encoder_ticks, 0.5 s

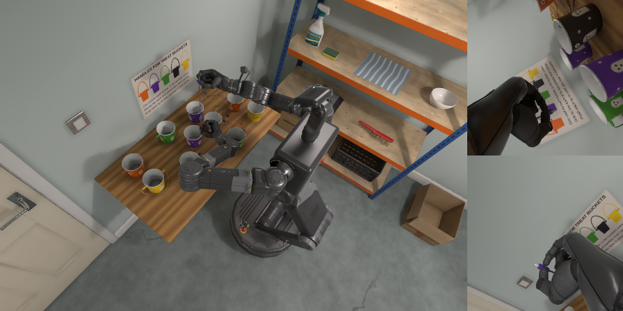R joints 78 0 -46 109 6 -83 133, 501 119 1352, 50 87 0, 87 -50 0, 0, tips 18 35 107, 19 55 108, 6 46 62, -10 43 56, -22 41 51. L joints 97 39 -121 130 -13 -75 29, 505 112 1020, 91 37 -19, -37 93 0, 0, tips 17 -39 106, 19 -51 108, 6 -43 73, -10 -40 65, -21 -39 59. Torso joints 305. Base. Camera -79 730 2143, 26 -45 -85, -80 -60 7
2934,2044,1530,3288,2119,1101,3563,0,18,35,107,19,55,108,6,46,62,-10,43,56,-22,41,51,3149,2487,674,3524,1905,1190,2377,0,17,-39,106,19,-51,108,6,-43,73,-10,-40,65,-21,-39,59,305,0,0,2048

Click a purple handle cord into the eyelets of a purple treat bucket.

2934,2044,1530,3288,2119,1101,3563,0,20,48,100,21,43,100,6,45,63,-10,43,56,-22,41,52,3149,2486,674,3524,1905,1190,2376,0,18,-44,104,20,-47,106,6,-44,68,-10,-40,60,-21,-40,54,305,0,0,2048
